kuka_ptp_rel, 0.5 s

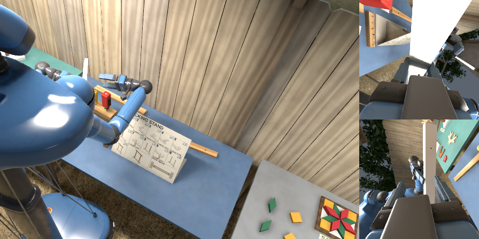R joints 13 22 87 90 -109 0, 528 -102 419, -9 99 -10, 31 -7 -95, 79. L joints 0 9 102 76 -97 19, 477 2 360, -2 -96 -27, -1 -27 96, 49. Torso joints 816. Base. Camera -498 -625 1544, 63 5 -77, 26 -95 15

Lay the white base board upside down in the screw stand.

R: PTP_REL {A1 7.37, A2 5.87, A3 4.49, A4 -10.62, A5 4.31, A6 -0.09}
L: PTP_REL {A1 -10.83, A2 -8.48, A3 3.36, A4 -21.65, A5 7.00, A6 23.71}
L: GRIP(38.7)
